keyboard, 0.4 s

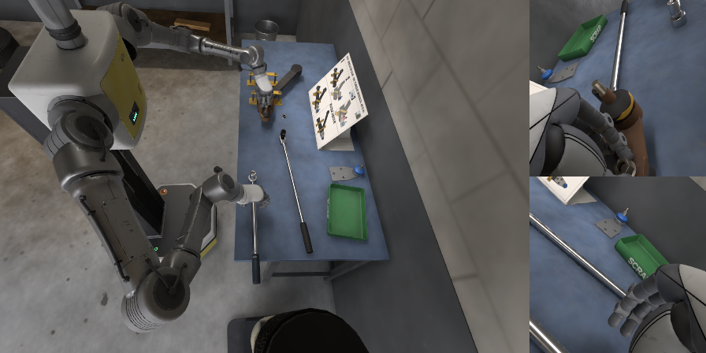R 11 879 390, 0 100 0, 97 0 25, 43, tips 14 21 134, 25 81 135, 7 80 136, -11 81 131. L 46 928 967, -1 100 1, -57 -2 82, 9, tips 17 -38 133, 26 -65 135, 6 -61 134, -11 -44 68. Base. Camera 1025, 6 87 50, 100 -7 0

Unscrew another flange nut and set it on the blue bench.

L> a1 r1 s1 q48 x9 index 0 1 0 middle 0 -1 2 ring 0 -1 -5
